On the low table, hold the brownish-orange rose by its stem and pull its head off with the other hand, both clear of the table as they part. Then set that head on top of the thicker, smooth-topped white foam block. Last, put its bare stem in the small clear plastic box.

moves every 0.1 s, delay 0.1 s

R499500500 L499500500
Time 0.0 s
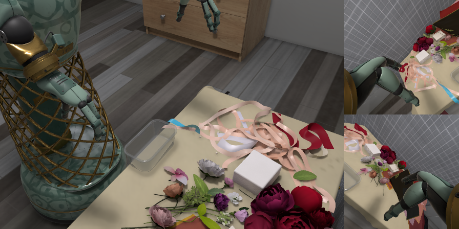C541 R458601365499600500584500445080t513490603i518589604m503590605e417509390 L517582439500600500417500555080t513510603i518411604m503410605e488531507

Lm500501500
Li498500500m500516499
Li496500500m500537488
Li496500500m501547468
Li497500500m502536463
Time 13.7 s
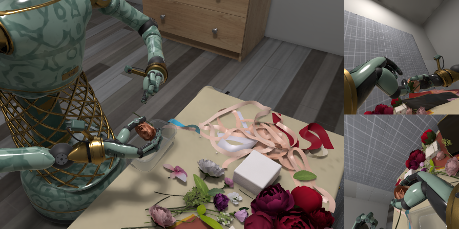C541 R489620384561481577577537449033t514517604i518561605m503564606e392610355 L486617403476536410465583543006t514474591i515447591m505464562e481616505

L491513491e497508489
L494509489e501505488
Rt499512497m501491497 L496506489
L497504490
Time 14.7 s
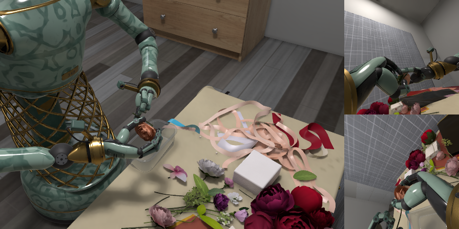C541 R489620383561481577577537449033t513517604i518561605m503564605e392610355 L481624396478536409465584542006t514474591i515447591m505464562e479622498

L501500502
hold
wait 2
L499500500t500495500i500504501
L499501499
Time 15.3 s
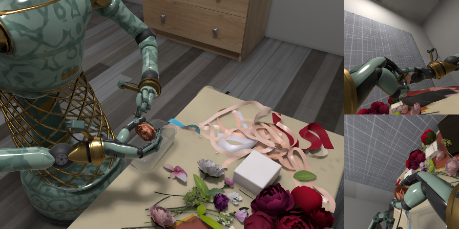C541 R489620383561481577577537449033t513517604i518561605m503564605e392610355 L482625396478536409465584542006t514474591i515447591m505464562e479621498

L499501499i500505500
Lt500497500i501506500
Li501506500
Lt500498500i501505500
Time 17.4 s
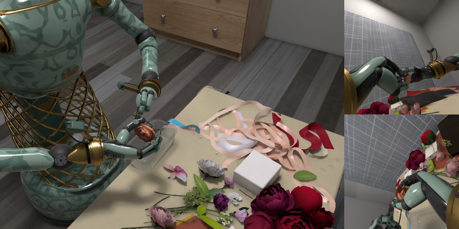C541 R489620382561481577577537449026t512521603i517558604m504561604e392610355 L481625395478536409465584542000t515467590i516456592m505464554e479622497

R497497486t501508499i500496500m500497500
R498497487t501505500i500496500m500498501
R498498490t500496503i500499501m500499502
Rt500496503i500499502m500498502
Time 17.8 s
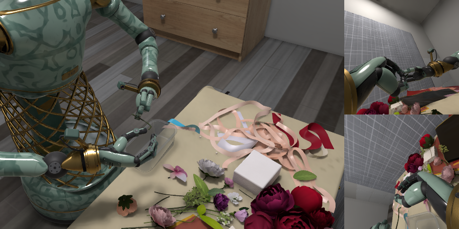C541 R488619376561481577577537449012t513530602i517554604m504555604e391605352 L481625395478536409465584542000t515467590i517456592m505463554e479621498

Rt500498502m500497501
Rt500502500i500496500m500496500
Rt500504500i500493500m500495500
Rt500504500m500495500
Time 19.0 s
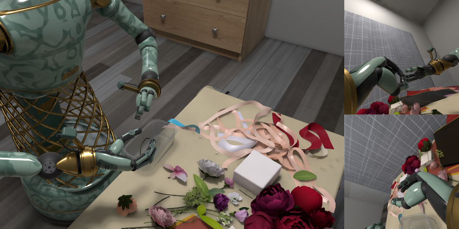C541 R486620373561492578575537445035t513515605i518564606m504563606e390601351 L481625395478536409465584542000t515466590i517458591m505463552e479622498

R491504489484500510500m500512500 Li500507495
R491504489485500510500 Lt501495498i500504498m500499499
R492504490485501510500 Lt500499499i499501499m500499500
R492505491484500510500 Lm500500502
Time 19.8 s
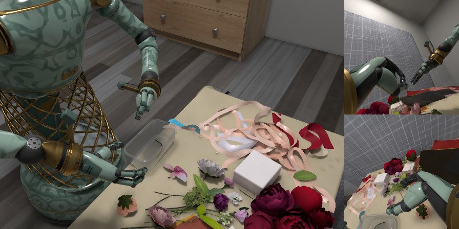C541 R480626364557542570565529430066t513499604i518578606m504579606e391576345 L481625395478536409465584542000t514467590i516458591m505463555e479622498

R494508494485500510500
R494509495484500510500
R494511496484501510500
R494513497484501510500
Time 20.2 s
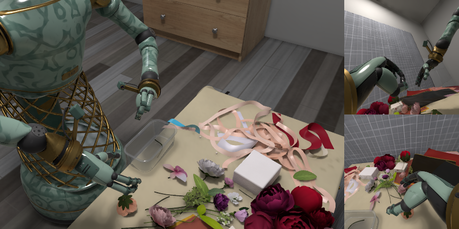C541 R477630360549566557561521423066t513499604i518578606m504579606e397565347 L481625395478536409465584542000t514467590i516457591m505463557e479622498

R495514499485500511500
R496515500485500511500
R496515501484500510500
R496516502484500510500
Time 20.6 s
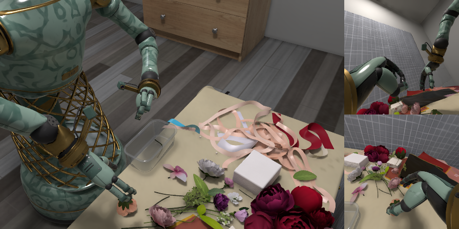C541 R474638359536586537557511419066t513499604i518578606m504579606e407559350 L481625395478536409465584542000t514467590i516457591m505463557e479622498

R497517502485500510500
R497516502486500509500
R497514502487500508500e526506512
R497511502489500507500
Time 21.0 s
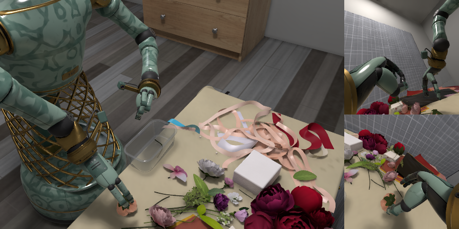C541 R472646358523596516556500417066t513499604i518578606m504579606e420559355 L481625395478536409465584542000t514467590i516457591m505463557e479622498

R498508501493500505500
R498505500496500503500
hold
hold
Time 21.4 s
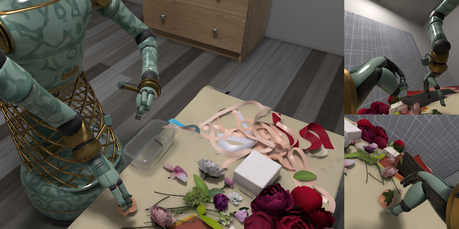C541 R471649358516598506556496418066t513499604i518578606m504579606e427560359 L481625396478536409465584542000t514467590i516457591m505463557e479622498

hold
hold
R500500501
R501500500
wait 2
R501509502 L500501502503502498500
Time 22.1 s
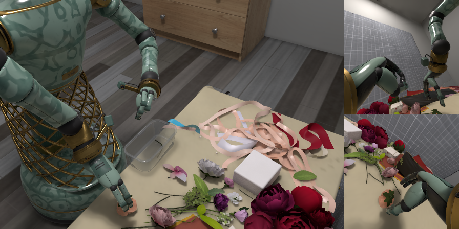C541 R472649358516598506557496418066t513499604i518578606m504579606e427560359 L481625396478536409465584542000t514467590i516457591m505463557e479622498

R503518503500500501500 L501502503506504495500t500502500i500498500m500500501
R504520503 L503503503508507493500t500510500i499488501m500501503e525477500
R503517502500501501500 L503504504510509492500t499516501i498481501m500501504
R502514501 L503504505512509491500t499516501i497482500
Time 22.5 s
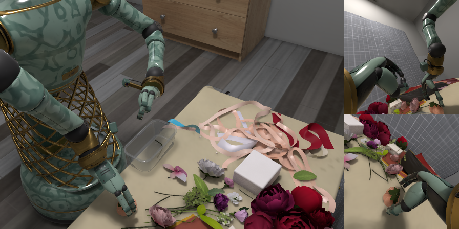C541 R473656359515599506556497418066t513499604i518578606m504579606e430566360 L482626397474547415476582552002t514472590i516451592m505464559e485616498

R501511501500500500500 L503504505512509491500t499511502i498489500m500499503e526464495
R500510501 L503505505512509491500t500505500m500499502e524462491
R499509501 L504505504513509490500e520463489
R499505500 L503504504513509490500t500500499e517463486
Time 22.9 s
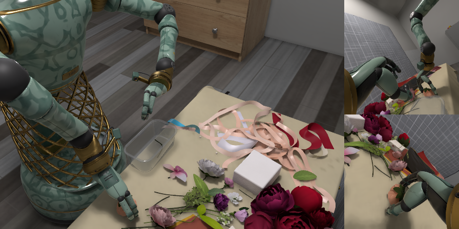C541 R474661359514599507556497417066t513499604i518578606m504579606e432571360 L484629399471565429495573569022t513485591i513437592m505463562e496601497

L503505504512509491500e514464485
L502505504512509491500e511464482
L502505504512509490500e509461477
R499500500 L502505504513509490500e505463475
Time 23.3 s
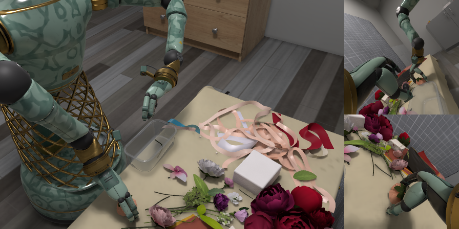C541 R474662359514599506556497417066t513499604i518578606m504579606e433572360 L485632401473580447514558580022t513485591i513436592m505463562e502586491

L502506504513509490500e502467472
L502509504512509490500e499471471
L504511505512509491500e496475469
L504513506513509491500e493477468
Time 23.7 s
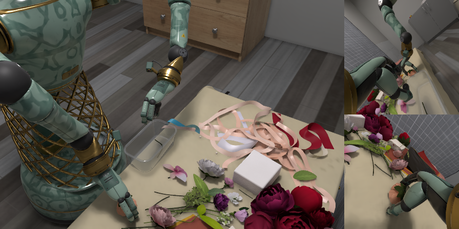C541 R474662359514599506556497417066t513499604i518578606m504579606e433572360 L487635404479591464531541586022t513485591i513436592m505463562e503571480

L503514506513509490500e491480467
L502515506512509490500e490486467
L502515505512508491500e488490467
L502514505511508492500e487493469
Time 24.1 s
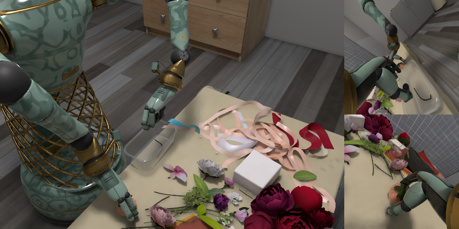C541 R474662359514599506556497417066t513499604i518578606m504579606e432572360 L489643407490599486549517586022t513485591i513436592m505463562e499562466

L502512505509507493500e488496474
L501508503506505495500e491499481
L500505502504503496500
hold
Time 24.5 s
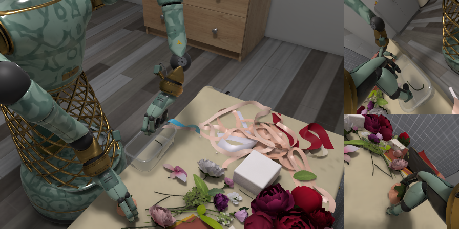C541 R474662359515599507556497417066t513499604i518578606m504579606e432572360 L491647409499600499558502582022t513485591i513436592m505463562e494560456

hold
hold
Rt500505500i500497500m500496500 L499501500t499507501i499492501
L499503498500501500500t499513508i499487508
Rt500505500m500496500 L498503497
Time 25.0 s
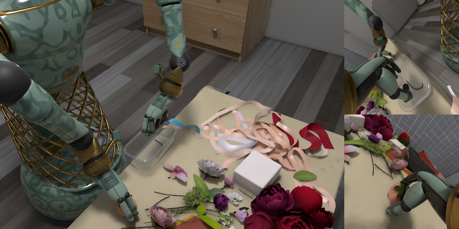C541 R474662359515599507556497417065t513500604i518578606m504578606e432572360 L491648409500600500558500581024t513486591i513435592m505463562e494560455

Rt500505500i500497500m500495500 L498502498
Rt499505500m500495500 L498502498500501500500t500503502
Rt499505500i500497500m500495500 L498502497
Rt500505500i500497500m500495500 L499502497500501500500
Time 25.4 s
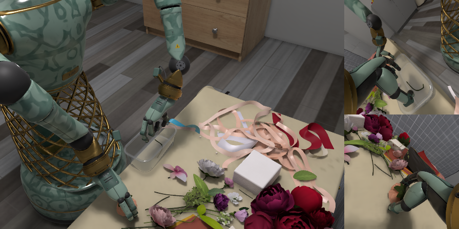C541 R474662359515599506556497417054t513506604i518574606m504573606e432572360 L490649407500600500559500580042t512498598i512423600m505463562e493561453

Rt500504500i500497500m500495500 L499502498
Rt500499500i500497500m500495500 L498502499
Rt500499500i500501500m500499500 L498502498
Rt500505500i500499500 L499501499500501500500
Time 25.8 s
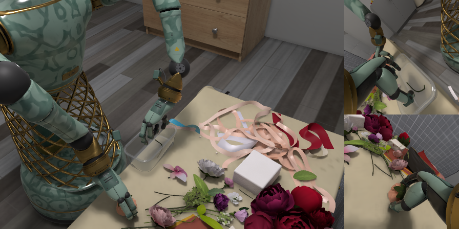C541 R474662359515599506556497417048t513509605i518571606m504568606e432572360 L490650406500600500560500580042t513498599i512423600m505463562e493562451

Rt501509499i500498499m500499499
Ri500497500
Rt500507500i500496500m500496500
Ri500495500m500496500 L500501501t500498497i500504495
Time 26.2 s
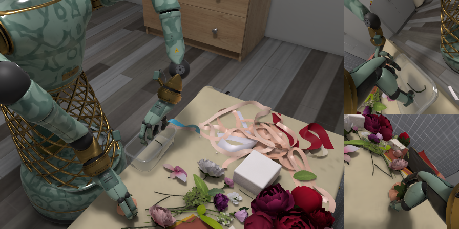C541 R474662359515599507556497417044t513512604i518571605m504568605e432572360 L490650406500600501561500579042t513498599i512423600m505463562e492563451

Rt500505500 L500508501499500500500t500497499i500502500
Rt500507499i500495500 L500516501t500494500i500505500m500500498
Rm500497499 L500518501t500499499i501500500m500501500
L499517501t501498500i501504498m500500499
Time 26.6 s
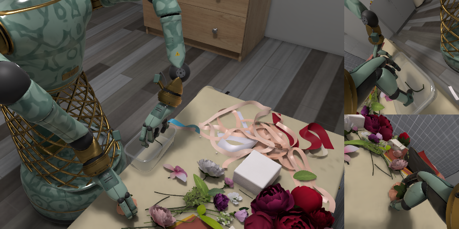C541 R474662359515599507556497417042t513513605i518569605m504566605e432572360 L490654406500600500561500579038t513495598i512426599m505463562e493566451

L499513502t501498500i501504498m500500497
L500510501t500501498i500499498m500500501
L500509501t500500499i500499500m500500501
L499508501t500497500i500501500m500500499
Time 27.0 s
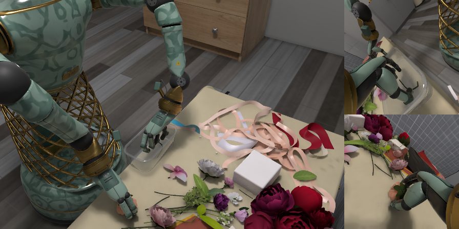C541 R474662359515599507556497417041t513513604i518569605m504565605e432572360 L490660406500600500561500579033t513493597i513430597m505463560e494572450

L499505501t500501498i500498499m500500501
hold
hold
hold
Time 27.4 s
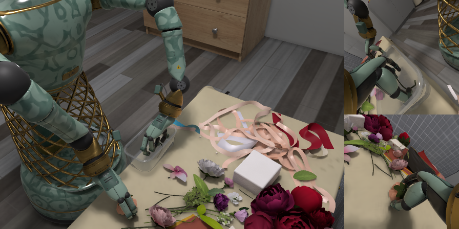C541 R474662359515599507556497417041t513513604i518569605m504565605e432572360 L490663406500600500561500579035t513493595i513428596m505464562e494574450

hold
L499502501
L499503501
L499503501
L500503501
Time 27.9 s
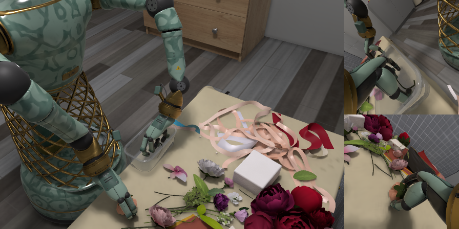C541 R474662359515599507556497417040t513514604i518569605m504565605e432572360 L490663406500600500561500579036t513494594i513427595m505464562e494574450

hold
Li499500500
hold
Lt499500501
hold
Lt499501501i500501501
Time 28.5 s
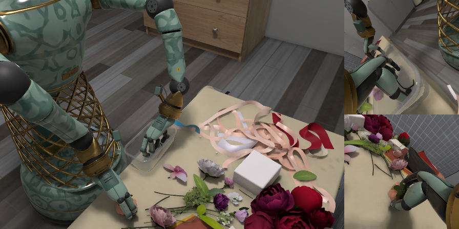C541 R474662359515599507556497417040t513514604i518569605m504565605e432572360 L490664406500600500561500579036t513494594i512427595m505464562e494575449

L499502501t499498498i500505496
L499503501t501489496i502512496
L500504500i502512497
L500503500t501489498i501509499
Lt501489499i501511500
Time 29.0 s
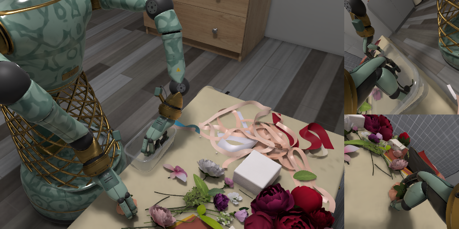C541 R474662359514599507556497417040t513513604i518569605m504565605e432572360 L490665406500600500561500579024t513487591i514437592m505464562e494576449

Li500505500
Li501505500
Lt500496500i500503500
Lt499505500
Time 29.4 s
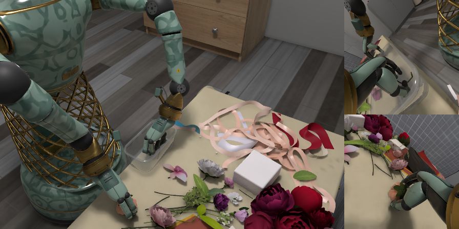C541 R474662359515599507556497417040t513513604i518568605m504565605e432572360 L490665406500600500561500579009t514476590i515445591m505464562e494576449

Lt500501499i501506499m500500498
Lt500498498i501508497m500500497
Lt501495498
L499500501t501495498m500500497
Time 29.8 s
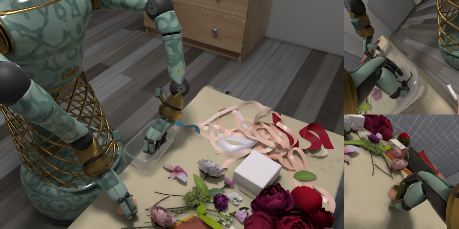C541 R474662359515599507556497417040t513513604i518568605m504565605e432572360 L490665406500600500561500579008t514477590i515449591m505464561e494576449

Lt500499501i499494502m500500502
Lt500500502i499493503m500500502
Lt500501502
Lm500500502
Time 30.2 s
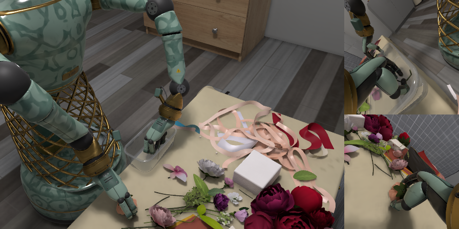C541 R474662359515599507556497417040t513513604i518568605m504565605e432572360 L490665406500600500561500579003t515473589i515450590m505464561e494576449

L499501501
hold
L499502501i499499501
Lt500501501
hold
Li499499502
hold
Li499498502
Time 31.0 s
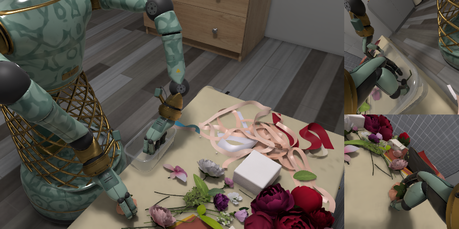C541 R474662359515599507556497417040t513513604i518568605m504565605e432572360 L490665406500600500561500579005t514474590i515448591m505464562e494576449

L500502501t500499501i499500502
Lt500496500i500504501
L500501501
Lt500496500i500505500
Lt500497500i500505500
Lt500497500
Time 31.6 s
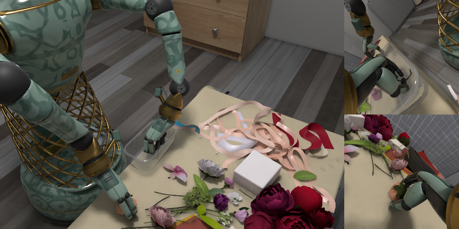C541 R474662359515599507556497417040t513513604i518568605m504565605e432572360 L490665406500600500561500579000t514470590i515452591m505464562e494576449

Lt500497500i500504500
Lt500497500
Lt500501500i500500501
Lt501498498i501502498m500500499
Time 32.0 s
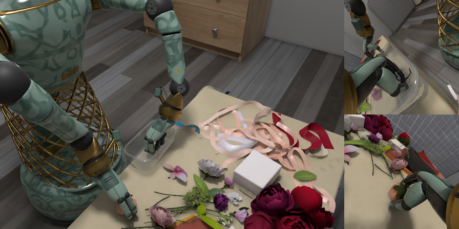C541 R474662359515599507556497417040t513513604i518568605m504565605e432572360 L490665406500600500561500579000t514467591i516456592m505464562e494576449

Lt501497498i501503498m500500497
hold
Li500503499m500500497
Lm500500497
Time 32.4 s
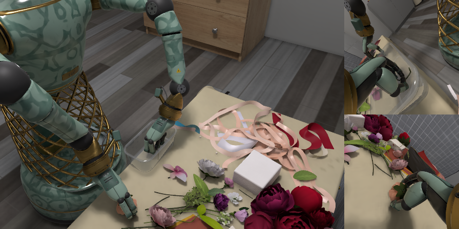C541 R474662359515599507556497417040t513513604i518568605m504565605e432572360 L490665406500600500561500579000t515468590i516456591m505464560e494576449

hold
Lm500500497
hold
hold
R500497501 L499498501m500499498
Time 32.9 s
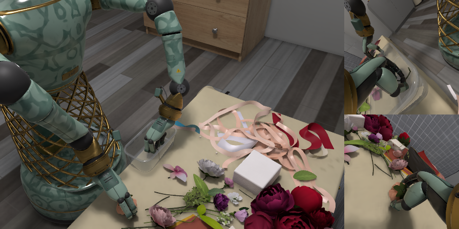C541 R474662359515599507556497417040t513513604i518568605m504565605e432572360 L490665406500600500561500579000t515468590i516456591m506464556e494576449

R500494501 L499495501
R499492501 L499493501
R499490500 L500491501
R499487500 L500488501
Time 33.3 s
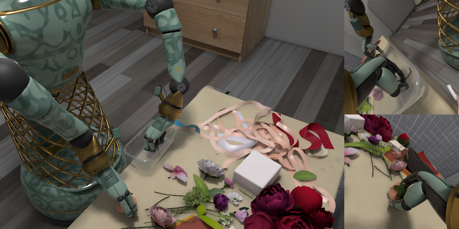C541 R474660359515599507556497417040t513513604i518568605m504565605e432570360 L490664406500600500561500579000t515468590i516457591m506463554e494574449

R499485501 L499484501
R500482501 L499480501
R500478500 L499477501
R500476501 L499474501
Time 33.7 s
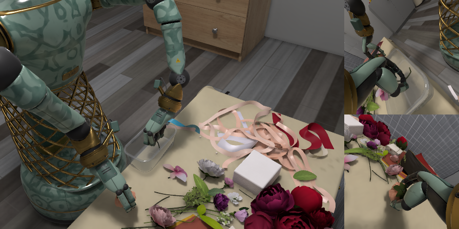C541 R474653359515599507556497417040t513513604i518568605m504565605e431564360 L490657406500600500561500579000t515468590i516457591m506463554e493568450

R499476501 L500472500
R499479501 L500474501
R500483501 L499479501e496486503
R500490500 L499488501
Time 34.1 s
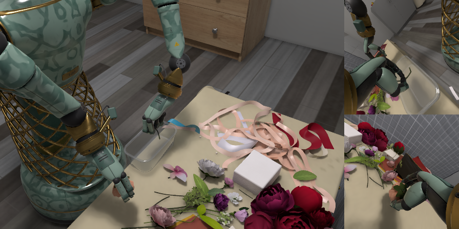C541 R473643359515599507556497417040t513513604i518568605m504565605e428555362 L490645406500600500561500579000t515467590i516457591m506463554e491558451

hold
hold
hold
R508493501500500497500 L503490506
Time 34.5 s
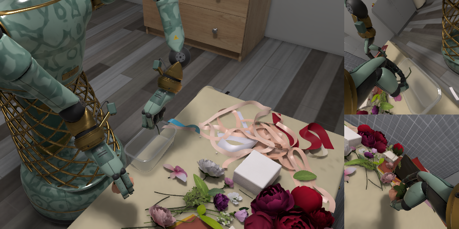C541 R474641359515599507556497417040t513513604i518568605m504565605e427552363 L490642406500600500561500579000t515467590i516457591m506463554e490555452

R518485501501499493500 L508479512
R527478502502498490500 L513470518
R534473502503498488500 L515464521
R537471501502499487500 L514459521
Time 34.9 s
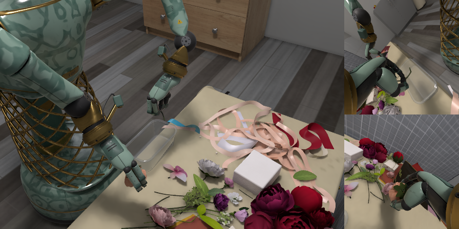C541 R483634359525596509557493418040t513513604i518568605m504565605e426551363 L494632412500600499561501579000t515467590i516457591m506463554e489549456

R537471501502499486500 L513457518
R538472504503498485500 L511455515501500500500
R539474506503498486500 L510454512
R540477509502498486500 L508454510e483485501
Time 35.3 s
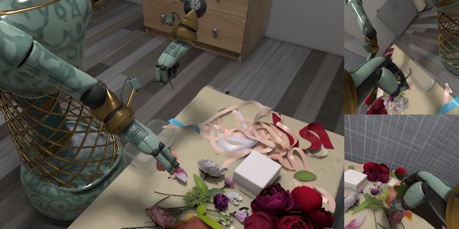C541 R499622360542590513557486419040t513513604i518568605m504565605e427550365 L499615418500600499561501580000t515467590i516457591m506463554e483538463

R541481513502498486500 L506454509e484488499
R541483516503498487500 L505459507e490492502
R541485518503498487500 L504466505e495496503
R541487519502499486500 L502475504t499497499i501504498
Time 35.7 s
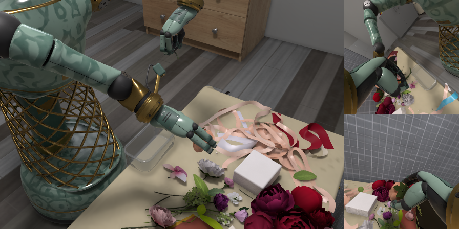C541 R520612367559578519555477420040t513513604i518568605m504565605e433554368 L503593422500600500561500580000t515467590i516456591m506463554e476531465

R540487519502499487500 L501484503
R540487519502498487500 L500492502
R539488519502498487500
R534490517502499489500 L499500500
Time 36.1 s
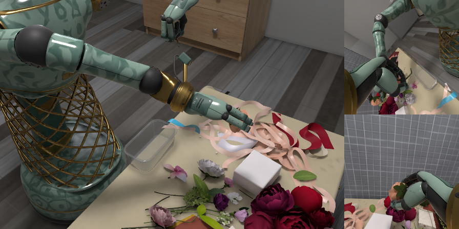C541 R539606375572565522552470420040t513513604i518568605m504565605e443563375 L504587423500600500561500580000t515467590i516457592m506463554e474530466

R528492513502499491500
R519495509501500493500
R511495506501500495500
R503496504
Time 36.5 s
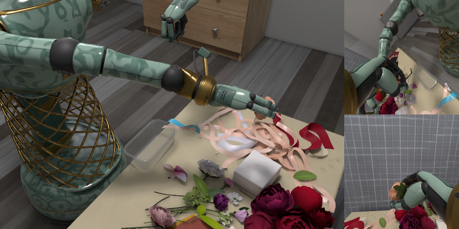C541 R551603380579556525549466420040t513513604i518568605m504565605e450576388 L504587423500600500561500579000t515467590i516457592m506463554e475530466

R498498502500500498500
hold
hold
hold
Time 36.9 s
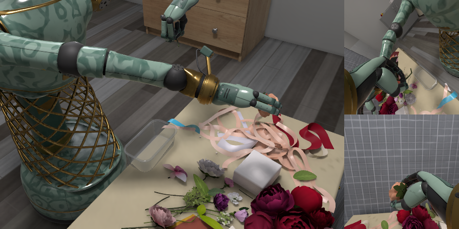C541 R552602380580555525549465420040t513513604i518568605m504565605e451580392 L504587423500600500561500579000t515467590i516457592m506463554e475530466

hold
L498500500
L498500499
hold
L498500499
hold
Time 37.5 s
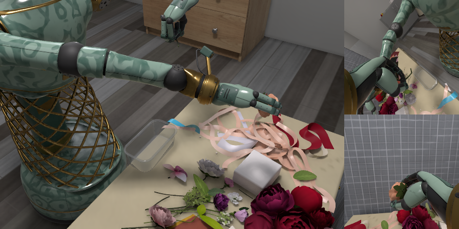C541 R552602380580555525549465420040t513513604i518568605m504565605e451580392 L504587423500600500561500579000t515467590i516457592m506463554e474530466

hold
Rt501507499m500498500
R496501500 L499502500
R496506500e500508498 L499506500e503509499
R496512500e500513498 L498512500e503516500
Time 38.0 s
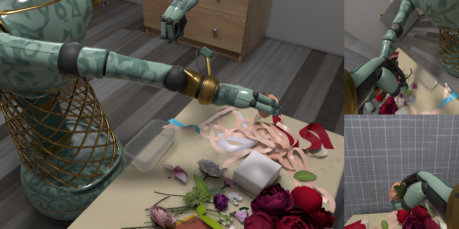C541 R552603380580555525549465420040t513514604i518568605m504565605e451581392 L504588423500600500561500579000t515467590i516457592m506463554e475530465

R496516500e500518498 L498517500e502521499
R496521501e500523500 L499522500e503523498
R496526500e500528502 L499526500e504524498
R496525500e500528502 L499525500e503523498
